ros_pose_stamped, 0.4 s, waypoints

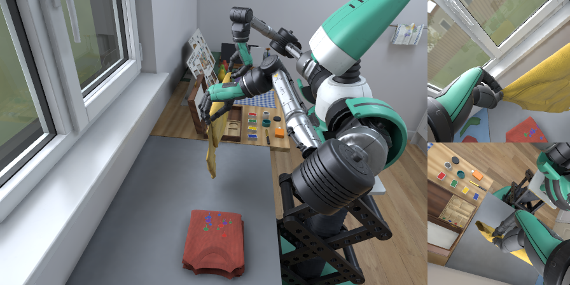R 389 -265 379, 54 -6 -84, -84 8 -54, 0, tips 14 36 124, 21 48 125, 8 50 126, -12 47 122, -28 49 109. L 425 117 386, 28 -2 -96, -95 10 -28, 0, tips 15 -44 121, 16 -58 126, 5 -57 126, -12 -50 122, -28 -52 109. Base. Camera 356 834 783, 7 -83 -56, -99 -11 4
right_pose: {position: {x: 0.3891, y: -0.2648, z: 0.3785}, orientation: {x: -0.643, y: 0.712, z: -0.212, w: 0.186}}
right_gripper: {position: 0.0000}
right_thumb: {thumb_x: 0.0145, thumb_y: 0.0356, thumb_z: 0.1238}
right_index: {index_x: 0.0212, index_y: 0.0481, index_z: 0.1248}
right_middle: {middle_x: 0.0084, middle_y: 0.0501, middle_z: 0.1259}
right_ring: {ring_x: -0.0124, ring_y: 0.0468, ring_z: 0.1220}
right_little: {little_x: -0.0278, little_y: 0.0487, little_z: 0.1089}
left_pose: {position: {x: 0.4251, y: 0.1171, z: 0.3859}, orientation: {x: -0.661, y: 0.737, z: -0.103, w: 0.098}}
left_gripper: {position: 0.0000}
left_thumb: {thumb_x: 0.0151, thumb_y: -0.0444, thumb_z: 0.1214}
left_index: {index_x: 0.0161, index_y: -0.0583, index_z: 0.1258}
left_middle: {middle_x: 0.0047, middle_y: -0.0570, middle_z: 0.1260}
left_ring: {ring_x: -0.0124, ring_y: -0.0501, ring_z: 0.1220}
left_little: {little_x: -0.0280, little_y: -0.0523, little_z: 0.1093}
base: {forward: 0.0000, left: 0.0000, turn_left: 0.000}

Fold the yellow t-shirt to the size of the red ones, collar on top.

right_pose: {position: {x: 0.3896, y: -0.2663, z: 0.3802}, orientation: {x: -0.650, y: 0.704, z: -0.213, w: 0.192}}
right_thumb: {thumb_x: 0.0195, thumb_y: 0.0687, thumb_z: 0.1075}
right_index: {index_x: 0.0189, index_y: 0.0299, index_z: 0.1152}
right_middle: {middle_x: 0.0052, middle_y: 0.0392, middle_z: 0.1195}
right_ring: {ring_x: -0.0123, ring_y: 0.0473, ring_z: 0.1218}
right_little: {little_x: -0.0277, little_y: 0.0487, little_z: 0.1089}
left_pose: {position: {x: 0.4208, y: 0.1173, z: 0.3865}, orientation: {x: -0.664, y: 0.734, z: -0.102, w: 0.098}}
left_thumb: {thumb_x: 0.0192, thumb_y: -0.0696, thumb_z: 0.1080}
left_index: {index_x: 0.0200, index_y: -0.0366, index_z: 0.1168}
left_middle: {middle_x: 0.0042, middle_y: -0.0462, middle_z: 0.1209}
left_ring: {ring_x: -0.0125, ring_y: -0.0509, ring_z: 0.1220}
left_little: {little_x: -0.0279, little_y: -0.0532, little_z: 0.1093}
base: {forward: -0.0001, left: 0.0000, turn_left: 0.000}
